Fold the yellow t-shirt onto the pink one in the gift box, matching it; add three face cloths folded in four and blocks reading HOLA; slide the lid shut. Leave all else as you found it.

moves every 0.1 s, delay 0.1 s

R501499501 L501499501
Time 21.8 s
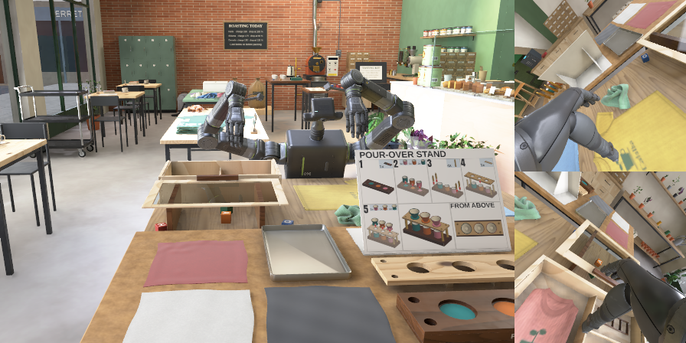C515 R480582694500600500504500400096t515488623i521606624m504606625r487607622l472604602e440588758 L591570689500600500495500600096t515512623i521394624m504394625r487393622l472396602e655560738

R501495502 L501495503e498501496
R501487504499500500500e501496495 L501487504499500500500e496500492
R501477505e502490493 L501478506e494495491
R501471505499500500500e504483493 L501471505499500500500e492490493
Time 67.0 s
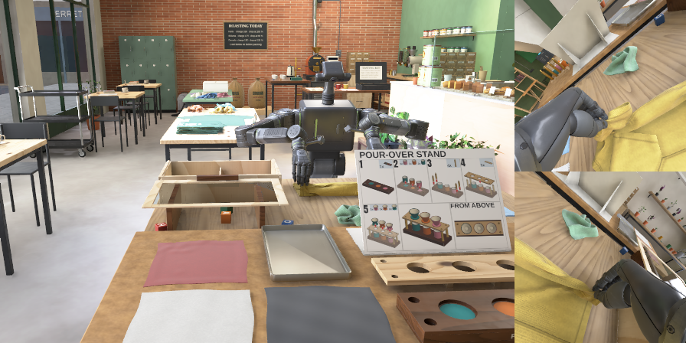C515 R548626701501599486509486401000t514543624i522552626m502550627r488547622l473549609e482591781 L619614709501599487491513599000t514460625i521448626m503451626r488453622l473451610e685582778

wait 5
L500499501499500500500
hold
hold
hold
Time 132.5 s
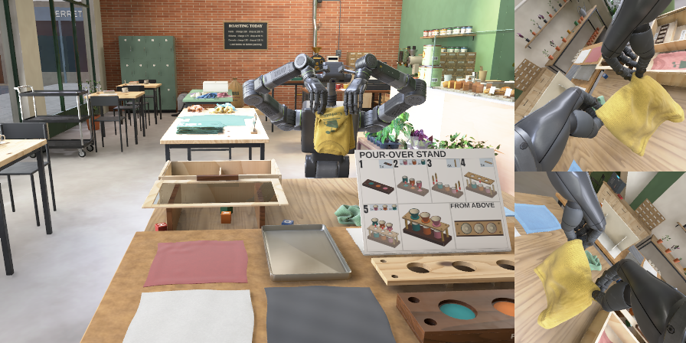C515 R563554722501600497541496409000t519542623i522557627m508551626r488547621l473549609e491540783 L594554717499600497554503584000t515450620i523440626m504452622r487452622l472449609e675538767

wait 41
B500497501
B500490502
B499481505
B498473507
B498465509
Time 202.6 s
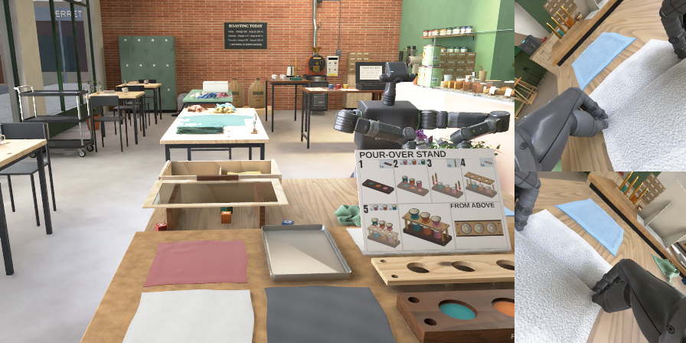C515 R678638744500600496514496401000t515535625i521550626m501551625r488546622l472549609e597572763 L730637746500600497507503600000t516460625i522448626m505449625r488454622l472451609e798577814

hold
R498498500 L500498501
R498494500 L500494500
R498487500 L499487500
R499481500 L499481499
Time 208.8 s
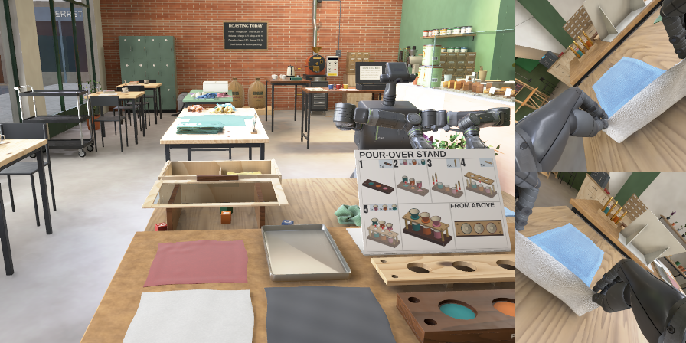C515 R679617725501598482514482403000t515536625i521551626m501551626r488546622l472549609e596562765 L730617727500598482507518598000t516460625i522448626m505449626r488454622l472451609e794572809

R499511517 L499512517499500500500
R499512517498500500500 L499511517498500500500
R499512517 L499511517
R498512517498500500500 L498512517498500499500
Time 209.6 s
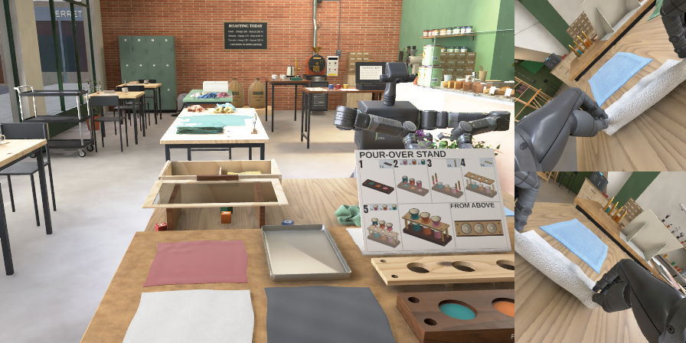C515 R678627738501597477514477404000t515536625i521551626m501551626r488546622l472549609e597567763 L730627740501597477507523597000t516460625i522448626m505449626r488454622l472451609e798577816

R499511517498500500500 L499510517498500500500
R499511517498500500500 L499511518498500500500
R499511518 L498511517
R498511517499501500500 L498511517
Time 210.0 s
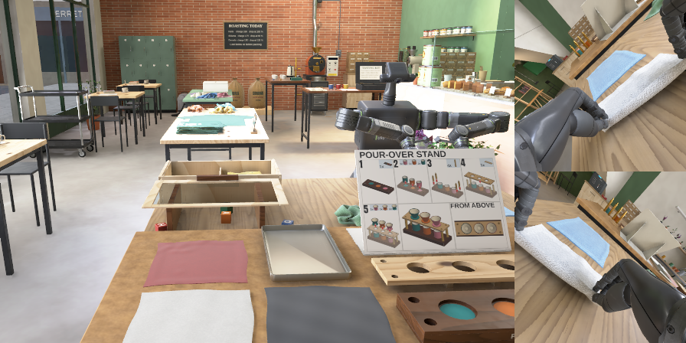C515 R678631744501597475514475404000t515536625i521551626m501551626r488546622l472549609e599569763 L730631746501597474507525596000t516460625i522448626m505449626r488454622l472451609e800579820

R498510516 L498510515
R499508514 L499508514
R499506510 L499506511
R499505507 L499504508
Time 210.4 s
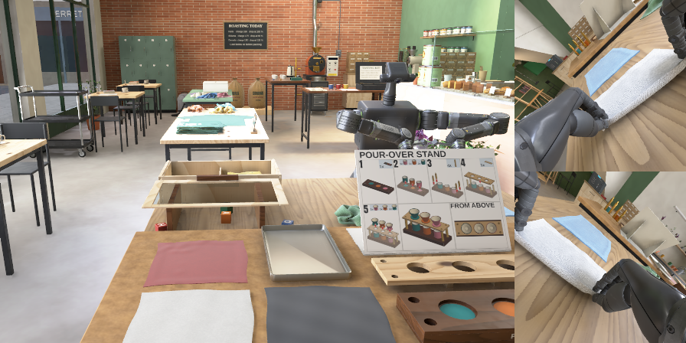C515 R678635749501597474513474404000t515536625i521551626m501551626r488546622l472549609e602572762 L729635751501597474507525596000t516460625i522448626m505449626r488454622l472451609e801581822

R499502504 L499502504
hold
R499499501
hold
hold
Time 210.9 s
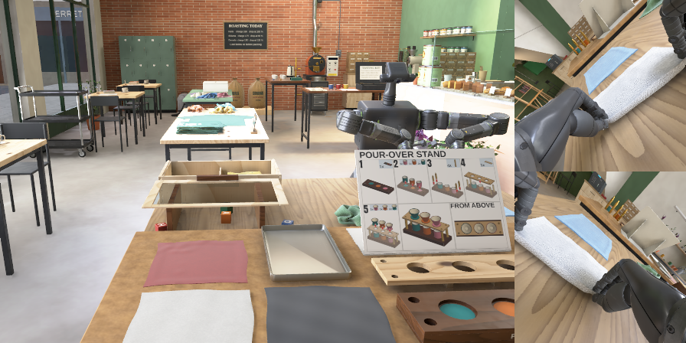C515 R678635750501597474513474404000t515536625i521551626m501551626r488546622l472549609e602572762 L729635752501597475507525596000t516460625i522448626m505449626r488454622l472451609e801582823

Rt506540478i497477488m503490494r500502500l500502500 L499499501499500500500t505459477i496524488m500511494r499497500l500498500
Rt503522491i499494497m503499497r499510501l499505500 Lt502479490i498507497m500500498r499492500l499492501
Rt501499498i500510499m502511499r500515500l499515501 Lt500504498i499492499m500487500r499482500l500483501
Rt500490500i499515500m501514500r500521501l499518501 Lt500514499i499486499m501487500r500486500l500484500
Rt500487500i500516499m501514500r500514500l500512500 Lt500517500i499485498m501484500r501491499l501490499
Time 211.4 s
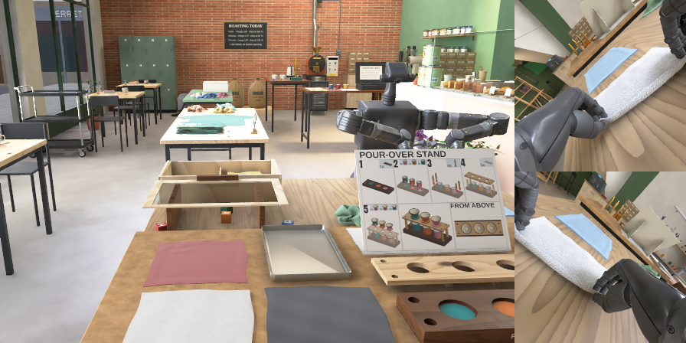C515 R678635750501597474513474404008t515536623i521559625m503560625r487561622l471562610e602572762 L729635752501597474507526596007t515462624i521441626m504440625r487439622l472437610e801582823

Rr500507499l501506499 Li499489499m500491500r501493500l501493499
Rt500496500i500503500m501503500l501504499 Lt500505500i500497500m500496500
Lt499500500
Ri500498500 Lt500499500
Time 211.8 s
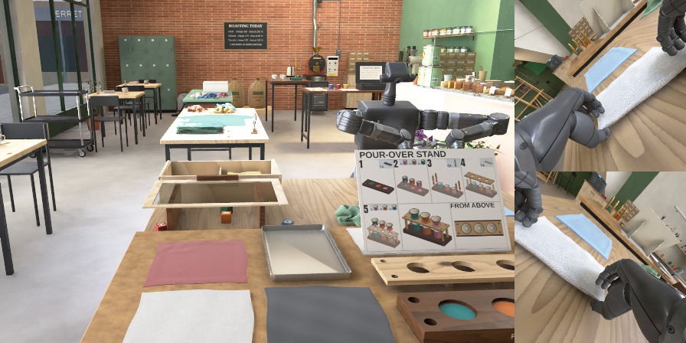C515 R678635750501597474513474404028t515525624i521569626m504568625r487568621l472569609e602572762 L729635752501597474507526596028t515475624i521431625m504432625r488433621l473430609e801582823

Rt500501500 Lt500499500i500501500
Li500501500
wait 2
R499490501502499500500t500495500i500505500m500505500r500505500l500505500 L499489501502500499500t500505500i500495500m500495500r500495500l500495500
R499481502504499500500 L499480501505501499500
R499472501506499500500m500504500 L499472500507503499500m500496500
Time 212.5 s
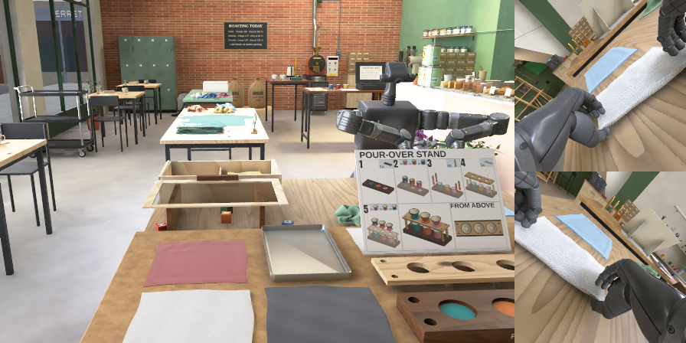C515 R678632750501597477514477404033t515523624i521571625m504571625r487571621l472574609e601570762 L729632752501597477508523597034t515477624i521429625m504429625r488429622l472427609e801580823

R498471501507500500500 L499473500508504499500
R497473499507500500500 L498476499507506499500
R495478498506500500500 L496481498506508499500
R493482497506500500500 L494484496505512499500e498490498
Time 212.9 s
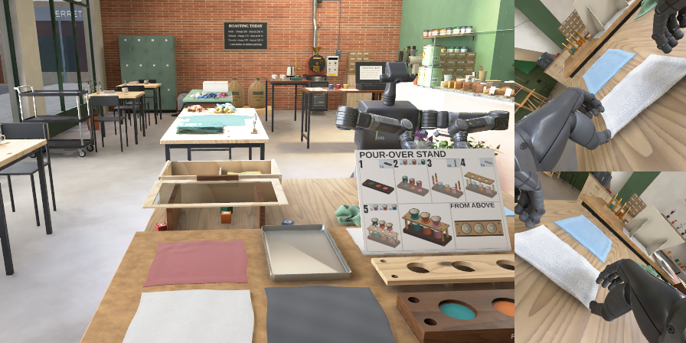C515 R677623750501599485514485402036t515521624i521572625m504572625r487573621l472575609e596564764 L729624752501599485514515598036t515479624i521428625m504428625r488428621l472425609e801576823

R490484495505500500500 L492486494504514500500e498491497
R487486494505500500500 L490488493504515500500e498492495
R485489493505500501500 L489490492504516500500e496495491
R484487492504500500500 L488489491503518499500e495494489
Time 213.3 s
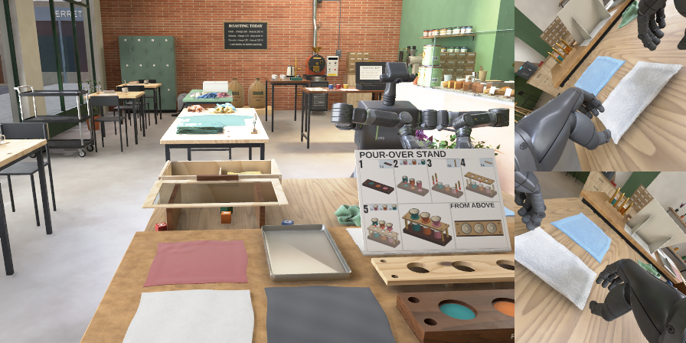C515 R674618748501600492514492401036t515521624i521572625m504572625r487573621l472575609e590562766 L726619749499600491532508594036t515479624i521428625m504428625r488428621l472425609e800573820

R483490492504500500500 L487491491503520499500e495494488
R482490492503500500500 L487492491503521499500
R482489492502500500500 L486492491502520500500
R482490493502500500500 L486495492501520500500
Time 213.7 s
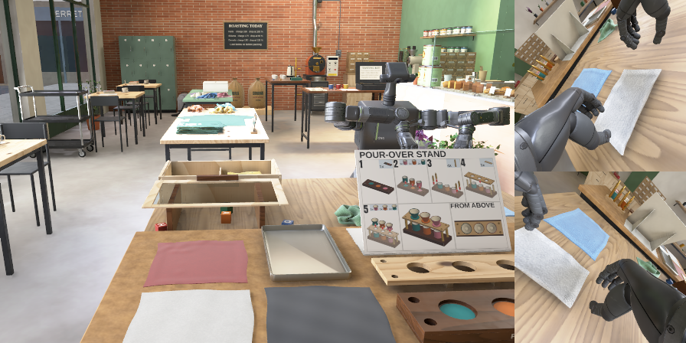C515 R667614744500600497514497401036t515521624i521572625m504572625r487573621l472575609e583561769 L721616745499600496556504583036t515479624i521428625m504428625r488428621l472425609e797571815

R482489492502500500500 L486496492501520499500
R483487493 L487497493501520499500
R483486494 L488498494501518500500
R484485495 L489498495500518500500
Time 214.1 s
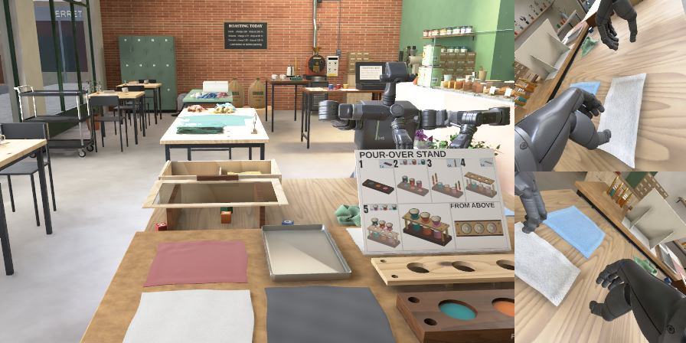C515 R661610741500600499514499401036t515521624i521572625m504572625r487573621l472575609e577560772 L716615742498600499576502565036t515479624i521428625m504428625r488428621l472425609e794571809

R485485495 L489499496500517500500
R485484495 L489500497500517500500
R485483495 L489500497500517500500e491501486
R485482496 L489500497499517500500e489502484
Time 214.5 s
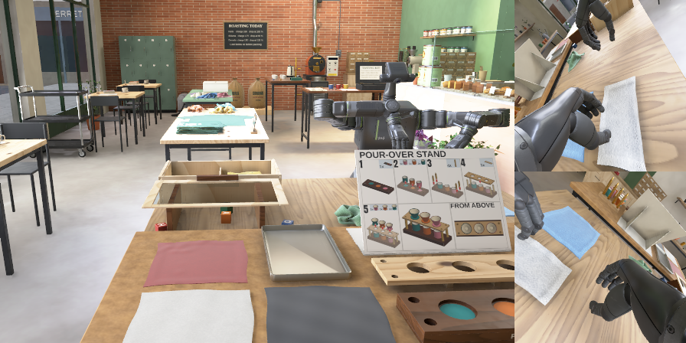C515 R654603739500600499514499401036t515521624i521572625m504572625r487573621l472575609e571558775 L712615740498600499590502543036t515479624i521428625m504428625r488428621l472425609e790572803

R485482496e489493510 L489500497499517500500e489501485
R485481496 L489502498500517500500
R485481496 L489502498500517500500
R486483497 L490503498500516500500
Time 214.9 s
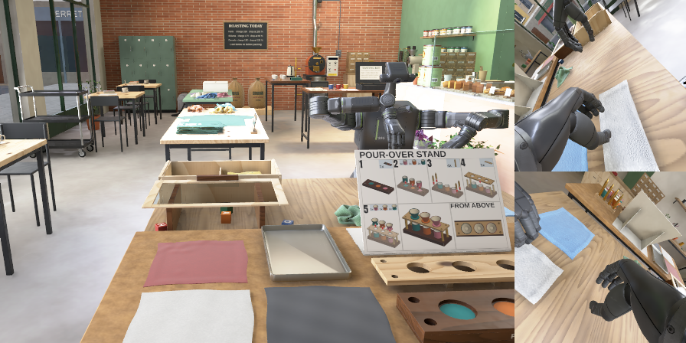C515 R649596737500600499514499401036t515521624i521572625m504572625r487573621l472575609e567556779 L707616739498600499598502520036t515479624i521428625m504428625r488428621l472425609e786573797

R487484497 L492503498500514500500
R491487498 L494502499500510500500
R493491499 L495502501500507500500
hold
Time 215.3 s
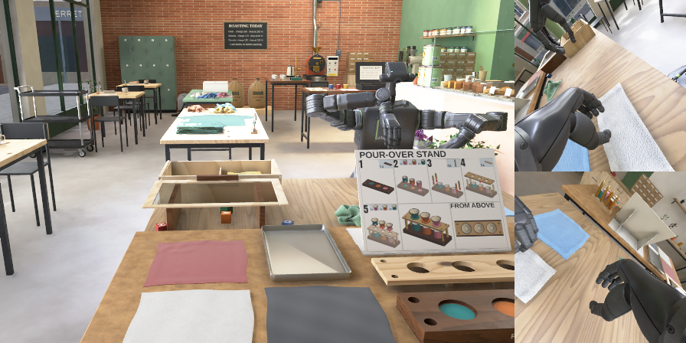C515 R645592735500600499514499401036t515521624i521572625m504572625r487573621l472575609e565555781 L705617738497600500600503505036t515479624i521428625m504428625r488428621l472425609e783575793

L499499501
hold
hold
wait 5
L500504501t500502500i500498500m500498500r500498500l500498500
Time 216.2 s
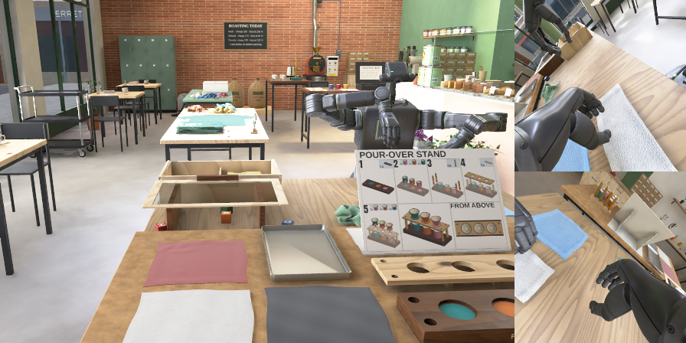C515 R644591735500600499514499401036t515521624i521572625m504572625r487573621l472575609e565555781 L705617738497600500600503504036t515479624i521428625m504428625r488428621l472425609e782575792

L500510502500501500500
R500499501 L499517502
L499521502
L499525502e500508499
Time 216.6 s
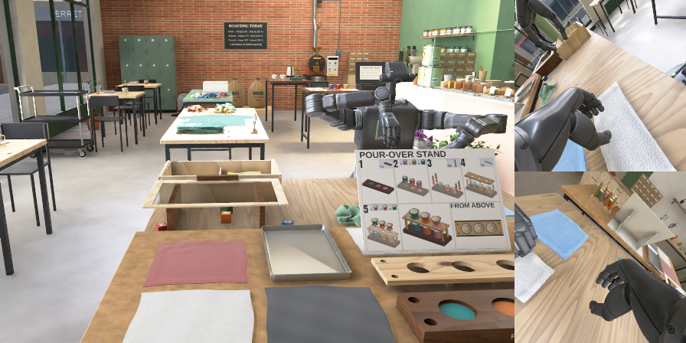C515 R644591735500600499514499401036t515521624i521572625m504572625r487573621l472575609e565555781 L704625738497600500600503504040t515481624i521426625m504426625r488426622l472424609e782578792

L499526502
L499524502
L499521502
L499517502
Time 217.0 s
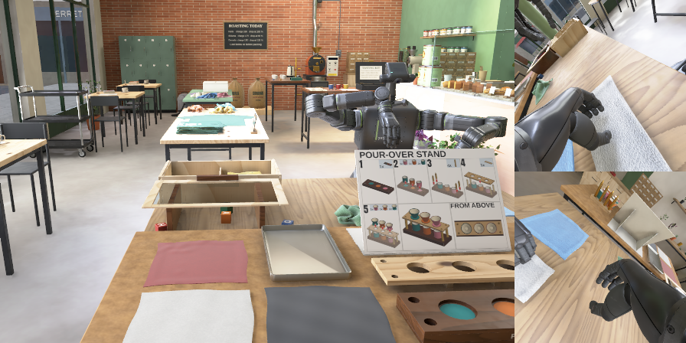C515 R644591735500600499514499401036t515521624i521572625m504572625r487573621l472575609e565555781 L704634739497600500600503504040t515481624i521426625m504426625r488426622l472424609e783581792

L500512502
R500499501
L500501501
hold
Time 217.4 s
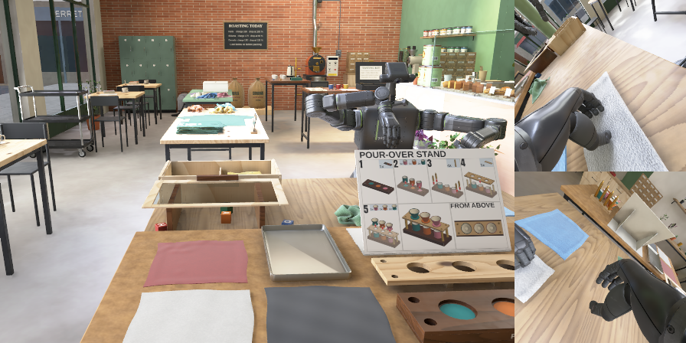C515 R644591735500600499514499401036t515521624i521572625m504572625r487573621l472575609e565555781 L704637739497600500600503504040t515481624i521426625m504426625r488426622l472424609e783583792

hold
hold
L500501501t501500501
L500502501
hold
L500502501
R500499501 Lt501501500
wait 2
Lt500495500i500505500m500504500r500505500l500506500
L500502501
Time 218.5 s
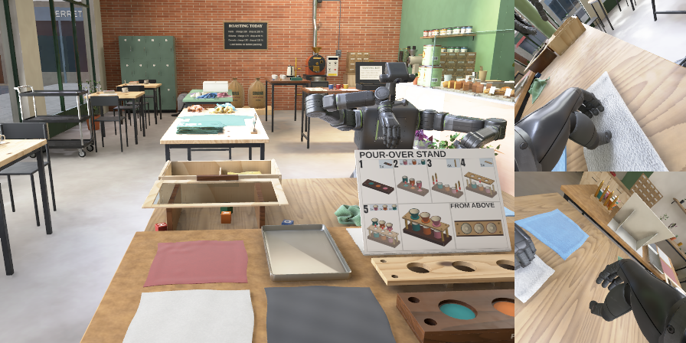C515 R644591735500600499514499401036t515521624i521572625m504572625r487573621l472575609e565555781 L704637739498600500600502504038t515480625i521427625m504427625r488428622l472426609e783583792

L500503501i500505500m500504500r500505500
Lt500494500i500505500m500504500r500505500l500505500
Lt500494500i500505500m500504501r500505500l500505500
L499502501t500493500i500506500m500504501r500505500l500505500
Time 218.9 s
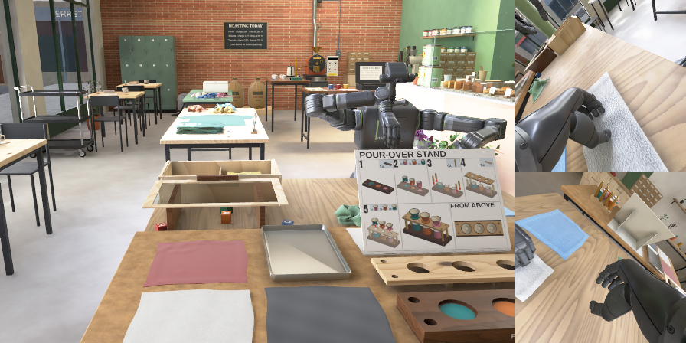C515 R644591735500600499514499401036t515521624i521572625m504572625r487573621l472575609e565555781 L704637739498600500600502504030t515477625i521432626m504432626r488434622l472433609e783583792

Lt500492499i500506500m500505500r500505500l500505500
Lt500492499i500506499m500506499r500505500l500505500
Lt501493499i500507499m500506499r500505500l500505500
Li500506500m500505500r500505500l500505500
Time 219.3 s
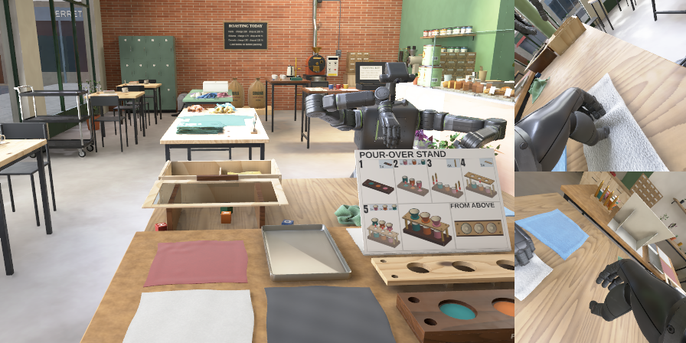C515 R644591735500600499514499401036t515521624i521572625m504572625r487573621l472575609e565555781 L704637738497600500600503504018t514471624i521438625m504437625r488439622l472438609e782583792

Lt501495500m500505500r500505500l500505500
Li500505500m500505500r500505500l500505500
L501503502t500495500i500507500m500505500r500505500l500505500
Lt500493500i500507500m500506500r500505500l501505500
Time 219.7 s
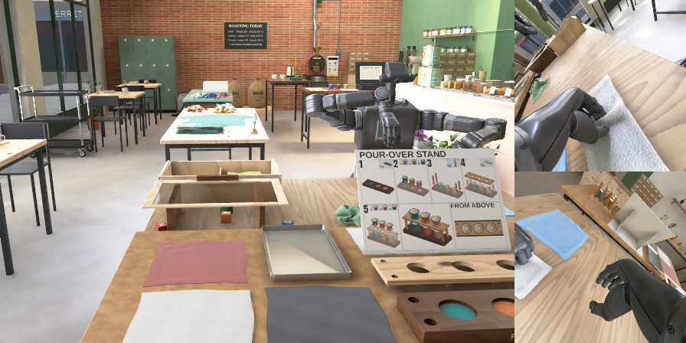C515 R644591735500600499514499401036t515521624i521572625m504572625r487573621l472575609e565555781 L704637739497600500600503504012t515469625i521442626m504441626r488445622l472444609e783583792

Lt500498499i500508499m500506499r500505500l501505500
Li500504498m500507499r500506500l501505500
L501503501m500507499r500505500l500504500
Lm500506499
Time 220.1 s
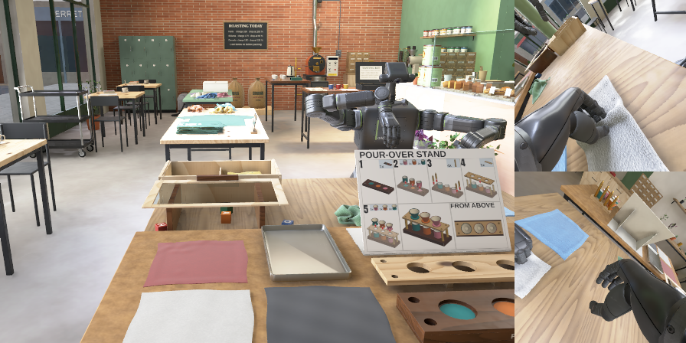C515 R644591735500600499514499401036t515521624i521572625m504572625r487573621l472575609e565555781 L704637739497600500600503504010t514471625i522445626m504446626r488451622l473450609e783583792

Lt502488497i499507498m501503498
Lt504472490i498515494m501506496
Lt506458481i498523490m501510494
Lt507455477i498524488m501511494
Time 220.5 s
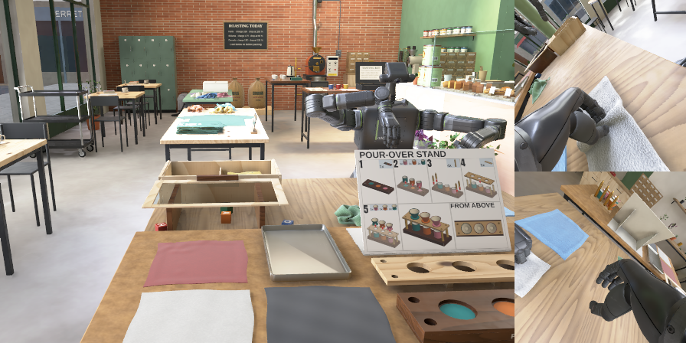C515 R644591735500600499514499401036t515521624i521572625m504572625r487573621l472575609e565555781 L704637739497600500600503504004t514467624i520449625m504447625r488452622l472451609e783583792

Lm501512494
L500503501t507457477i499524489m501513494
Li498524488
Lt507457476
L500503502t507455476i498524487m499514493
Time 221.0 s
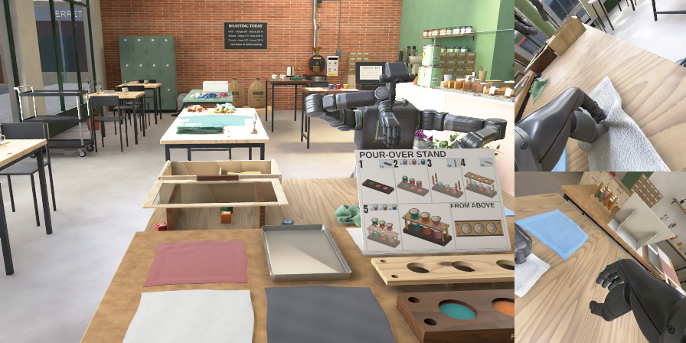C515 R644591735500600499514499401036t515521624i521572625m504572625r487573621l472575609e565555781 L704637738497600500600503504003t515467625i521450625m506447626r488452622l472451609e783583792

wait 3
Li497525487
hold
hold
L500502502m499515492
hold
L500503502
Lt507454475
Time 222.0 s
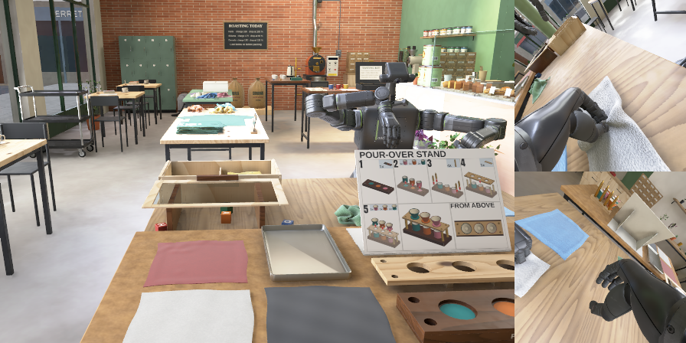C515 R644591735500600499514499401036t515521624i521572625m504572625r487573621l472575609e565555781 L704637739497600500600503504003t514467625i521450625m505448626r488453622l472451609e783583792

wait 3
L500499501
L500494501
L500487501
L500480501
L500475502
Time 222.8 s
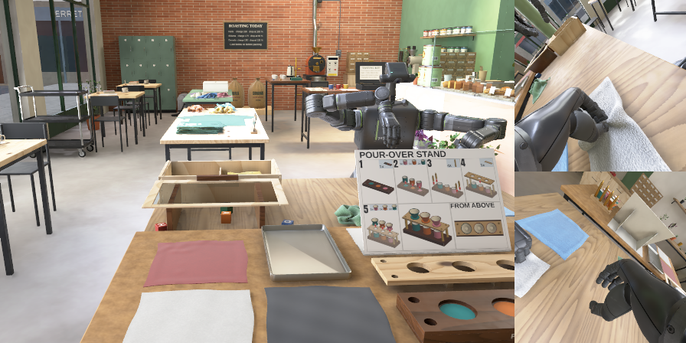C515 R644591735500600499514499401036t515521624i521572625m504572625r487573621l472575609e565555781 L704633739497600500600503504003t514467625i521450625m505448626r488452622l472451609e783582792

L500474502
L500473501e498487499
L500474500
L499474500
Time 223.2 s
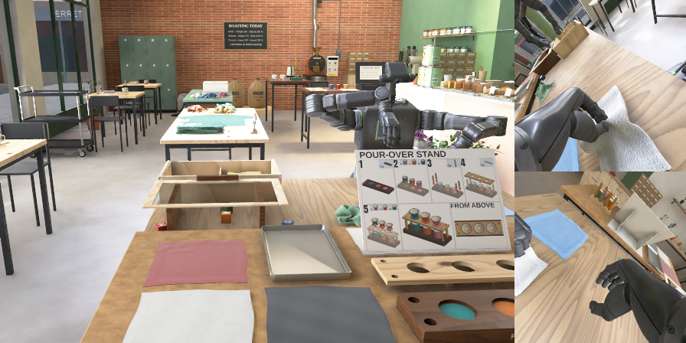C515 R644591735500600499514499401036t515521624i521572625m504572625r487573621l472575609e565555781 L704622739497600500600503504003t514467625i521450625m505448626r488452622l472451609e783577792

L499475501
L499474501
L500473501
L500474501
